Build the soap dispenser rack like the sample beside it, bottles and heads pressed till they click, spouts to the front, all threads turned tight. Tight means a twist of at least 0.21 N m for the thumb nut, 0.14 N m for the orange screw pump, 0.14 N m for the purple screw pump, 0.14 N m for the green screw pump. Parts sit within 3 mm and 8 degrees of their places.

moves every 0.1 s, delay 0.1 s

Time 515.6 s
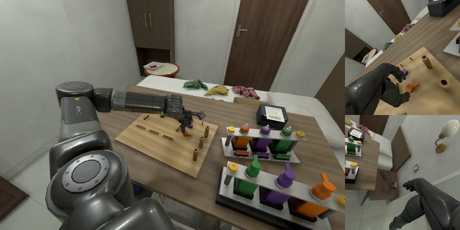C538 R619548212500600500582500558096t515488623i521606624m504606625r487607622l472604602e571511125 L512619379500600500459500409034t515477624i524429625m507428626r490460566l479460559e424553345 E554537

hold
hold
L500504498
L500509497
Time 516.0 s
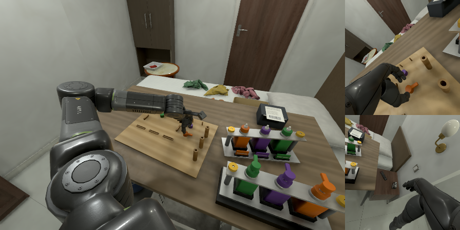C538 R619548212500600500582500558096t515488623i521606624m504606625r487607622l472604602e571511125 L512619378500600500459500409034t515477624i524429625m507428626r490460566l479460559e425554346 E554537

L500513498
L501514500t500499500i500502500m500504499
L501511501t500498500i500501500m500502499
L501507500t501488498i499506499m499506498r500500498l500500499
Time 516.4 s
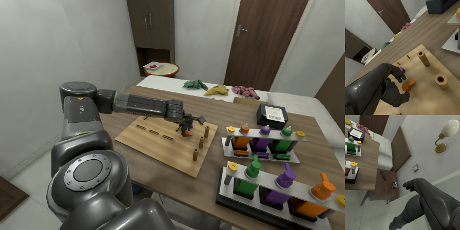C538 R619548212500600500582500558096t515488623i521606624m504606625r487607622l472604602e571511125 L512624378500600500459500409032t515477624i524430625m507430625r490460566l479460559e426554346 E554537

Lt500497500i500503500m500502500r500500501l500501500
Lt500493499i500504499m500504499r500500499l500500499
L501500500t499504501i501500500m500499501r500500501l500500501
Lt500500501i500503501m500503501
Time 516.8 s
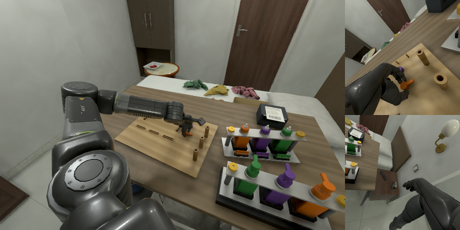C538 R619548212500600500582500558096t515488623i521606624m504606625r487607622l472604602e571511125 L512626378500600500459500409021t515470623i524434625m506434624r490460565l479461559e426554346 E554537

Lt500500501i500502501
Lt500497500i500504500m500504500
Lt500496500i500506500m500505500
Lt500501500m500501500
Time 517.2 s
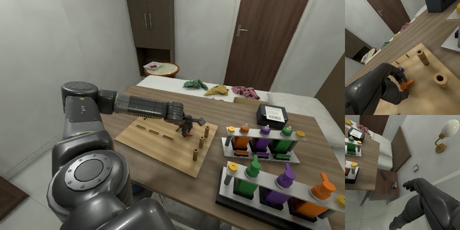C538 R619548212500600500582500558096t515488623i521606624m504606625r487607622l472604602e571511125 L512626378500600500459500409020t515471624i524437625m506436625r490460566l479461560e426554346 E554537

Lt500494499i499502499m500503499
Lt502482494i499506497m500507496r500500498l500500498
Lt503476492i498508497m499510496r500500497l501500497
Lt502479493i498509497r500500497
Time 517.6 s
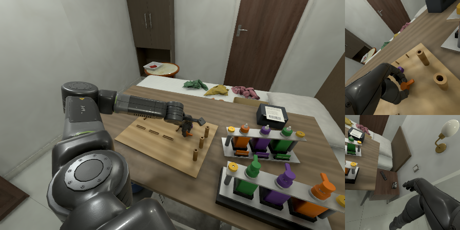C538 R619548212500600500582500558096t515488623i521606624m504606625r487607622l472604602e571511125 L512626378500600500459500409017t515469624i524438625m506437625r490460565l478461559e426554346 E554537

Li498510497m499511496r500500497l501499497
Lt502480493i499511496m500511495r500500497
Lr500500497l500500498
Lr500500497l500500498
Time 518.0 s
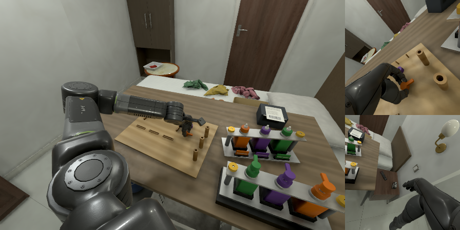C538 R619548212500600500582500558096t515488623i521606624m504606625r487607622l472604602e571511125 L512626378500600500459500409016t515469624i524439625m506438625r490460561l479460555e426554347 E554537

L500499500
L500495500r500499497l500499498
L502490500500501500500
L507481498500506500500
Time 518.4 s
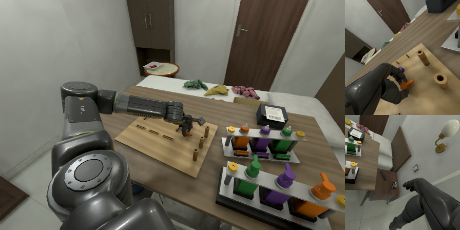C538 R619548212500600500582500558096t515488623i521606624m504606625r487607622l472604602e571511125 L512625378500600500459500409016t515469624i524439625m506438625r491460558l479459553e426554346 E554537

L512473496500511501500r499499499l500499498
L519465494500516501500
L525462492500519500500
L530462491500521500500r500498499
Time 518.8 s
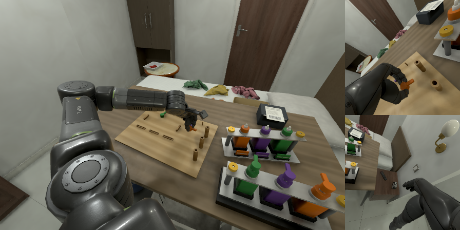C538 R619548212500600500582500558096t515488623i521606624m504606625r487607622l472604602e571511125 L518613376499600500444500417016t515469624i524439625m506438625r490459557l478458551e426553346 E554537

L532463490500521500500
Re500500499 L533464490500520500500e519492510
L534466490499520500500
L535466490500520500500
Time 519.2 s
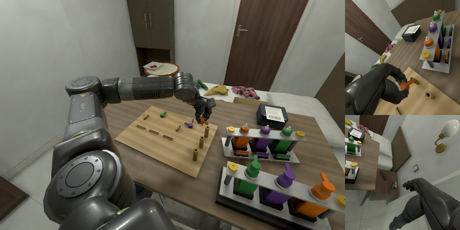C538 R619548212500600500582500558096t515488623i521606624m504606625r487607622l472604602e571511125 L530598372499600501422500437016t515469624i524439625m506438625r490457556l478458551e432552349 E554537

L536469488500521500500
L537470488500520499500
L537471488499520500500
L539473488500520500500
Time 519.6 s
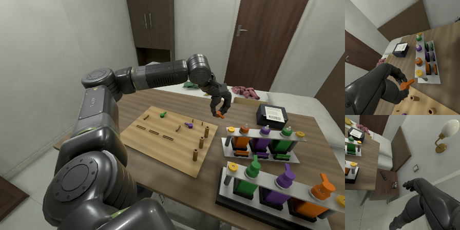C538 R619548213500600500582500558096t515488623i521606624m504606625r487607622l472604602e571511125 L545586367500600500408500462016t515469624i524439625m506438625r490457556l478458551e443548354 E554537

L541477487500520500500
L543485486500520499500t502477492e541490506
L542495486500520499500t502476491i497511496m500512495e541493505
L534512489500520500500t502473489i497513495m500513494e532501502
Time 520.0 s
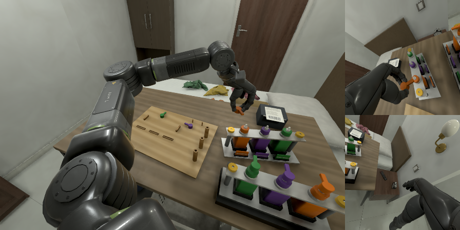C538 R619548213500600500582500558096t515488623i521606624m504606625r487607622l472604602e571512125 L562578361500600500400500490015t515469624i524439625m506438625r490457556l478458551e460545357 E554537

L524527492500518500500t503471488i497514495m499514494
L513526496500514499500
L505521499500510499500
L500511500500505500500m500515493
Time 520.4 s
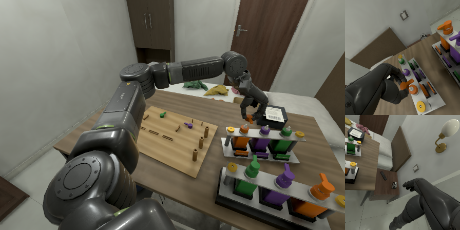C538 R619548212500600500582500558096t515488623i521606624m504606625r487607622l472604602e571511125 L571587358500600500401500514015t515468624i523438625m505438625r490457556l478458551e470546358 E554537

hold
Lt501479492i499511496m501511495
L500499499t501480493i499510497
hold
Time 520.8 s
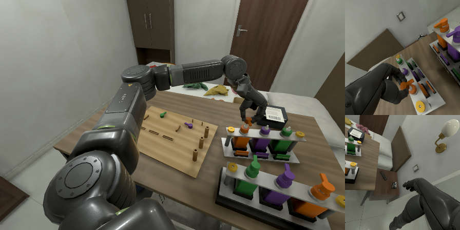C538 R619548213500600500582500558096t515488623i521606624m504606625r487607622l472604602e571511125 L571589358499600500401499516015t515468624i524439625m506438625r490457556l478458551e471548358 E554537

hold
hold
L498499500t502478492i498511496
hold
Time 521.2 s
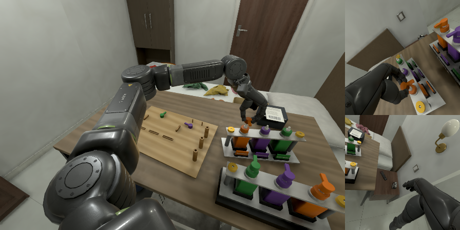C538 R619548213500600500582500558096t515488623i521606624m504606625r487607622l472604602e571511125 L571589358499600500401499516016t515469624i524439625m507437625r490457556l478458551e471548358 E554537

Lt502477491m499512495
Lt502476491
Li498511496
Lt503475491i498512496m499513495
Lt503474490m499513494
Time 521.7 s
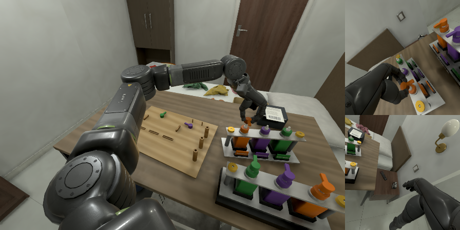C538 R619548213500600500582500558096t515488623i521606624m504606625r487607622l472604602e571511125 L570589358499600500401499516015t515468624i524439625m507437625r490457556l478458551e471548358 E554537

Lm499514494
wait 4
L500501499500499499500
L500503499501497499500
L499504499502496499500
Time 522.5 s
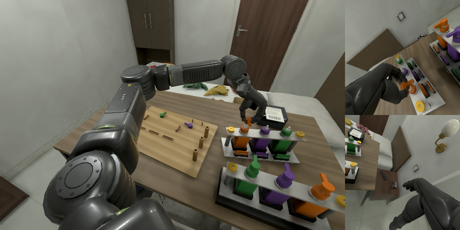C538 R619548213500600500582500558096t515488623i521606624m504606625r487607622l472604602e571511125 L571589358500600500401500516015t515468624i525439625m507437625r490457556l478458551e470548358 E554537

L499504499502496499500
L499504500
L500505500
L500504500
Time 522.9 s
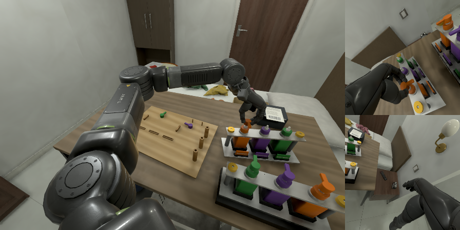C538 R619548213500600500582500558096t515488623i521606624m504606625r487607622l472604602e571511125 L570591358501600502401501511015t515468624i525439625m507437625r490457556l478458551e469548358 E554537

L500503500
Lt504473489i497513495m499515493
Lt505471488i497514495
hold
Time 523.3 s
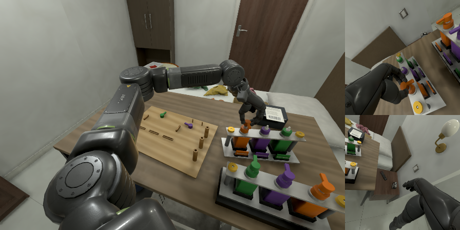C538 R619548213500600500582500558096t515488623i521606624m504606625r487607622l472604602e571511126 L571592358501600502401501511015t515468624i525439625m507437625r490457556l478458551e469549358 E554537

hold
L499505500
L499508500
L499510500
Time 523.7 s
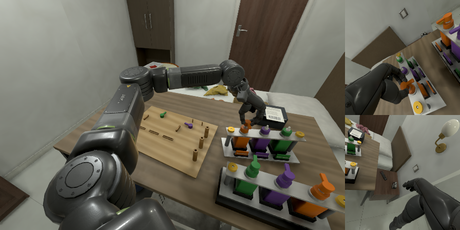C538 R619548213500600500582500558096t515488623i521606624m504606625r487607622l472604602e571511126 L571592358501600503401501511015t516468624i525439625m507438625r490457556l478458551e469549358 E554537

L499512500
L500511500
hold
hold
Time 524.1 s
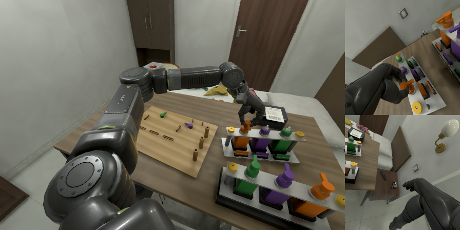C538 R619548213500600500582500558096t515488623i521606624m504606625r487607622l472604602e572511126 L571593358502600503401502511015t517468624i525439625m507438624r490457556l478458551e469550359 E554537

L499505501t502476491i497511496m499511496
L499501501t501483494i498508497m499508497
L500501501t500494498i499503499m500503499
Lt500501500i501500500m501500500
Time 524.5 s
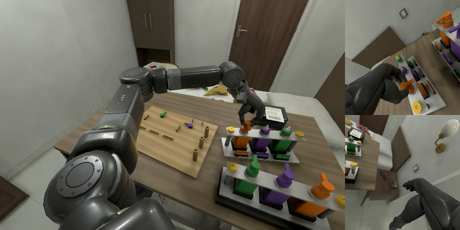C538 R619548213500600500582500558096t515488623i521606624m504606625r487607622l472604602e571511126 L571593358501600503401501511015t516468624i524439625m506438625r490457556l478458551e469549358 E554537

L499501500t500501500i500499500m501499500
L499501500t500501500i500498500m500498500
Lt500501500i500498500m500498500
Lt500505500i500494500m500494500r500501501l500501501
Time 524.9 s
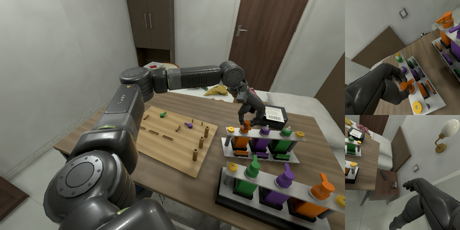C538 R619548213500600500582500558096t515488623i521606624m504606625r487607622l472604602e571511125 L571593358501600502401501511020t516471624i525437625m507436625r490457556l478458551e469549358 E554537

Lt499505500i500494500m500493500r500501502
Li499495500m500496500r500502506l500501504
Li499498500r500501504l500501503
L500498500l501501506
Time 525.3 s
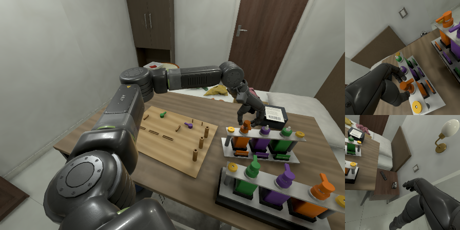C538 R619548213500600500582500558096t515488623i521606624m504606625r487607622l472604602e571511125 L570593358501600502401501511031t516476624i524431625m507429625r490458558l478459552e469549358 E554537

L500494500499500500500r500502503l501501504
L500490501r500502503l501501504
L500487501499500500500r500501503l500500502
L500488501499500501500
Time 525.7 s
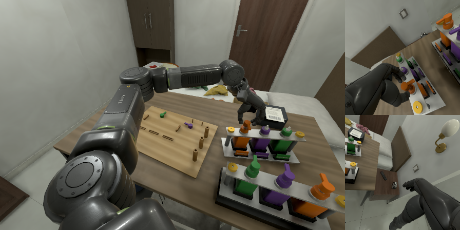C538 R619548213500600500582500558096t515488623i521606624m504606625r487607622l472604602e571511125 L570591358501600501401501511031t516476624i524430625m507430625r490461563l479461558e469549358 E554537

L500492501r500499502l500500501
L499497500499500500500
L499499500
Lt499498500i500503500m500502500
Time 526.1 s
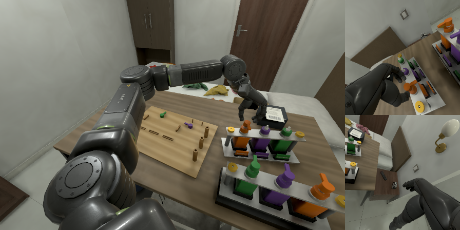C538 R619548213500600500582500558096t515488623i521606624m504606625r487607622l472604602e571511125 L570588358500600500401500511031t516476624i524430625m507430625r490460565l478461560e470548358 E554537

L500499500t499496500i500505500m500504500
Li500505500m500504500
Lt500496500i500505500m500504500
Lt500497500i500505500m500504500
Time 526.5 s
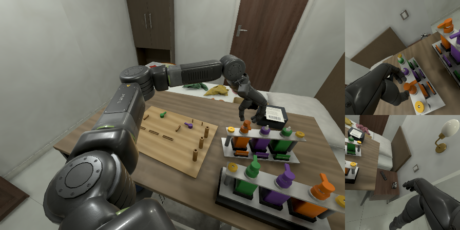C538 R619548213500600500582500558096t515488623i521606624m504606625r487607622l472604602e571511125 L570588358500600500401500511024t515473624i524434625m506433625r490460566l479461560e470548358 E554537

Lt500497500i500505500m500504500
Lt500497500i500505500m500504500
Lt500497500i500505500m500504500
Lt500496500m500504500
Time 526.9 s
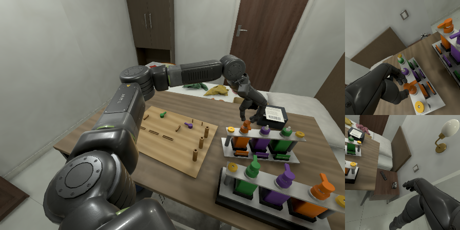C538 R619548213500600500582500558096t515488623i521606624m504606625r487607622l472604602e571511125 L570588358500600500401500511015t515469624i524440626m506438625r490460566l479461560e470548358 E554537

Lt500496500m500504500
Lt500496500m500503500
Lt500499500m499500500
Lt500496499i499503499m500502499r500500499l500500499
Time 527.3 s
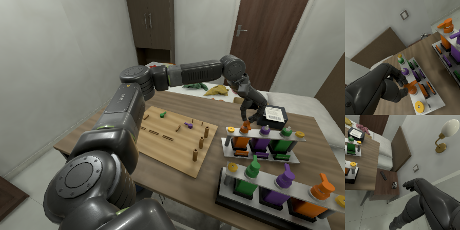C538 R619548213500600500582500558096t515488623i521606624m504606625r487607622l472604602e571511125 L570588358500600500401500511007t515465624i524444626m506443625r490460566l479461560e470548358 E554537

Lt500499500i500500499m500501500r500500501l501500500
Lt500498500i500501500m500501500r499500500
L500501500t500495498i500502499m500502499r500500499l500500499
L500503500t501490497i499505499m500504498r500500497l500500497
L500509500t500501501i500498501m500500501r500500501l500500501
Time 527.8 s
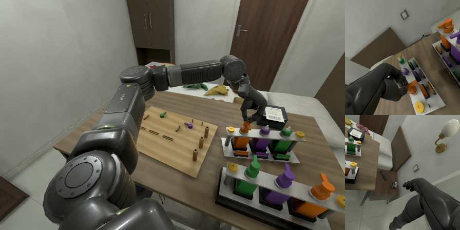C538 R619548213500600500582500558096t515488623i521606624m504606625r487607622l472604602e571511125 L571589358500600500401501511000t515460623i523447624m506445624r490460565l479461559e470548358 E554537

L499514500l500500501e498501500
L498519500m500497502r500500502
L499523501t500506502i501496501m500496502
L499515501t500507502m501495503
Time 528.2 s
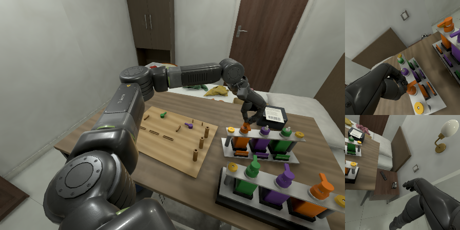C538 R619548213500600500582500558096t515488623i521606624m504606625r487607622l472604602e572511126 L571591359502600501401502511000t515458623i523447625m506447624r490460566l478461559e470548359 E554537

L499503501t500507502i501495501m501495503
L499494501t500508502i501494501m501494503
L499487501i501495501
L499486500t500501500i500499500m500497501
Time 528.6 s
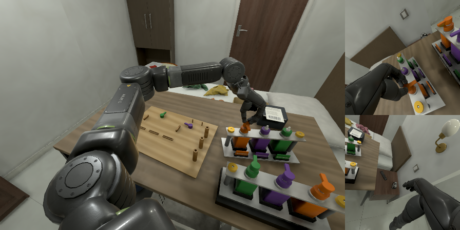C538 R619548213499600500582500558096t515488623i521606624m504606625r487607622l472604602e571511125 L570590358500600500401500511008t515465625i524442625m507442626r490460566l478461559e469548358 E554537

Lt500498499i500502500m500501499
Lt500497500m499502499
Lt500498500i500502500m500502499
hold
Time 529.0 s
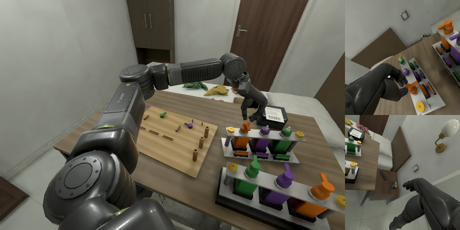C538 R619548213500600500582500558096t515488623i521606624m504606625r487607622l472604602e571511126 L570587358501600500401501511006t515464625i524443626m506443626r490460566l478461559e470547358 E554537

hold
L497496501500497500500t500502500i500497500m500498500
L493492504500493500500t500508500i500492500m500492500
L486491509500488500500t500513500i500487500m500487500
L479493513500484500500t500512500i500488500m500488500
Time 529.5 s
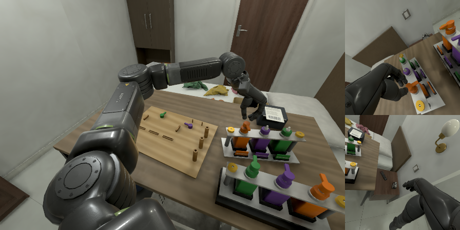C538 R619548213500600500582500558096t515488623i521606624m504606625r487607622l472604602e571511125 L569586359500600500400500506010t515465625i524441625m507441625r490460566l478461559e468547358 E554537

L474496516500481500500
L472499517500480500500
L472501518500480500500
L473502518500479500500
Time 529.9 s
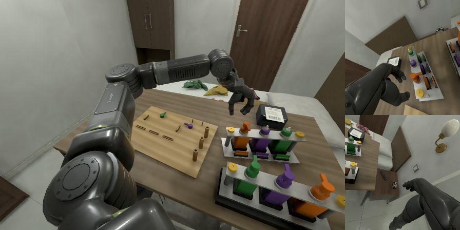C538 R619548213500600500582500558096t515488623i521606624m504606625r487607622l472604602e571511125 L560584365501600500402501481033t515477625i524429625m507429625r490460566l478461559e458546357 E554537

L473502517500479500500
L473503517500480501500
Re499500500 L473504517500480501500e480499495
L473505518500480501500
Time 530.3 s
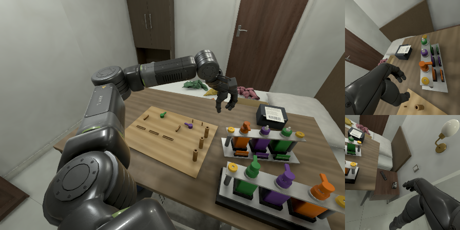C538 R619548213500600500582500558096t515488623i521606624m504606625r487607622l472604602e571511125 L549585372501600500411501454034t515477625i524429625m507429625r490460566l478461559e449547356 E554537

L473505517500480500500
L473506517500480500500
L473506518500479500500
L474506518500479501500
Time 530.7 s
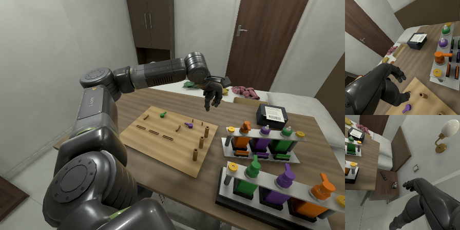C538 R619548212500600500582500558096t515488623i521606624m504606625r487607622l472604602e571511125 L537587380501600500428501430034t515477625i524429625m507429625r490460566l478461559e441548353 E554537

L474507517500480501500
L474508517500480500500
L474507517500480500500
L474507517500480500500
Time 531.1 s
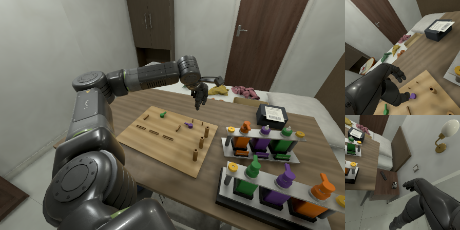C538 R619548212500600500582500558096t515488623i521606624m504606625r487607622l472604602e571511125 L526590387501600500452500413034t515477625i524429625m507429625r490460566l478461559e436549351 E554537

L475508517500480501500
L475509517500480501500
L475509516500480501500
L474509516500479500500
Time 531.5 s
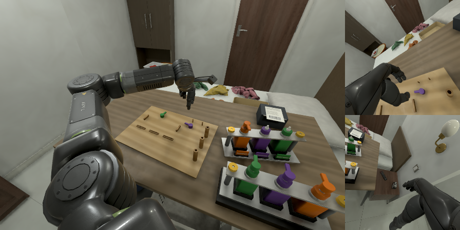C538 R619548212500600500582500558096t515488623i521606624m504606625r487607622l472604602e571511125 L516594394500600500479500402034t515477625i524429625m507429625r490460566l478461559e433551350 E554537

L474510517500479500500
L475511517500480500500
L476512516500480501500
L475512516500480501500
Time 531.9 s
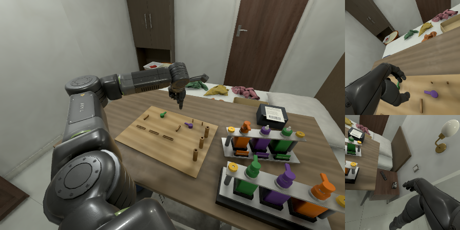C538 R619548212500600500582500558096t515488623i521606624m504606625r487607622l472604602e571511125 L505598401501600500508500400034t515477625i524429625m507429625r490460566l478461559e432551349 E554537

L476512516500480500500
L476513516500480500500
L477515515500479501500
L477516515500479501500
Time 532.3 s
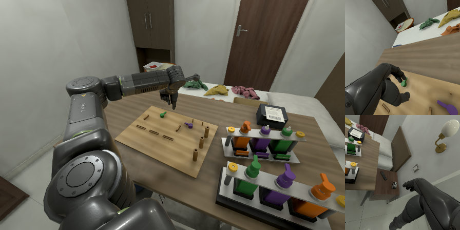C538 R619548212500600500582500558096t515488623i521606624m504606625r487607622l472604602e571511125 L495604408501600500536499407034t515477625i524429625m507429625r490460566l478461559e432552349 E554537

L478517515500480500500
L480519513500480500500e508499505
L484521511501481500500
L487521509501482501500
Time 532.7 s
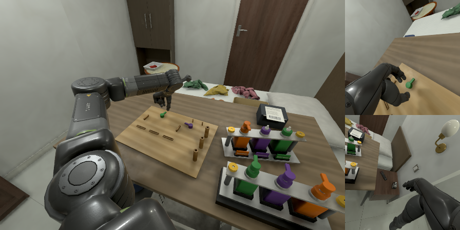C538 R619548212500600500582500558096t515488623i521606624m504606625r487607622l472604602e571511125 L485611414501600499561499421034t515477625i524429625m507429625r490460566l478461559e435553351 E554537

L491518505500486501500
L495513503500490500500
L499506501500495500500
hold
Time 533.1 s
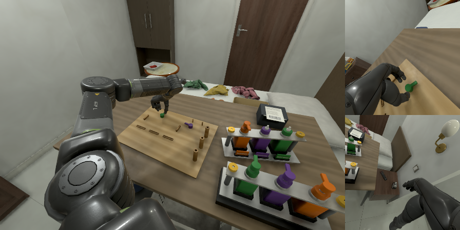C538 R619548212500600500582500558096t515488623i521606624m504606625r487607622l472604602e571511125 L481619416500600500577500436034t515477625i524429625m507429625r490460566l478461559e439553352 E554537

hold
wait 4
L502499500
hold
hold
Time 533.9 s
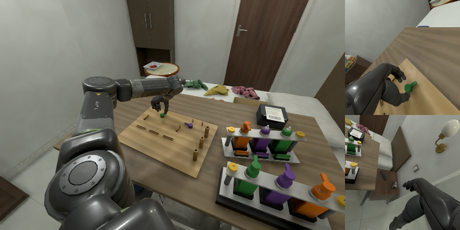C538 R619548212500600500582500558096t515488623i521606624m504606625r487607622l472604602e571511125 L481619417500600500577500437034t515477625i524429625m507429625r490460566l478461559e440554353 E554537

hold
L499503498500499500500
L498508497
L498512498
L500514499t500496500i500503500m500503500
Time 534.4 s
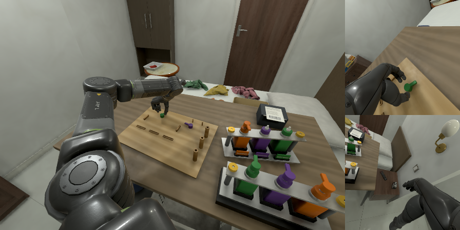C538 R619548212500600500582500558096t515488623i521606624m504606625r487607622l472604602e571511125 L481621416500600500578500437034t515477625i524429625m507429625r490460566l478461559e440554353 E554537

L501511500t500494499i500502500m500502500
L501506500t501484496i499507498m499507498r500499498l501500498
Lt500496499i500502499m500502499r500499500l501500500
Lt501491498i499505499m500505499r500500498l500500499
